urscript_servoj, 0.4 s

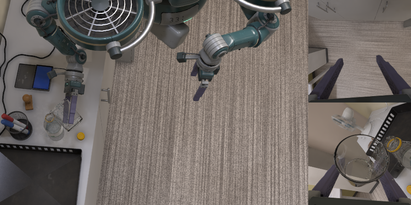R joints -42 69 -26 109 -65 -65 27, 265 -429 237, 88 -39 -27, -39 -25 -89, 74. L joints 90 11 -68 91 -93 103 -27, 339 -7 440, 7 -14 -99, -96 27 -11, 80. Torso joints 824. Camera 826 -400 1844, -31 16 -94, 31 95 6
servoj([-0.7415, 1.1978, -0.4603, 1.8956, -1.1416, -1.1340, 0.4634]) # right
rq_move(20) # right
servoj([1.5663, 0.1945, -1.1849, 1.5852, -1.6196, 1.8034, -0.4778]) # left
rq_move(0) # left
set_torso([0.824])

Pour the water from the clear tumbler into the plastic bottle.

servoj([-0.7396, 1.1420, -0.5531, 1.9302, -1.0511, -1.1386, 0.0972]) # right
rq_move(38) # right
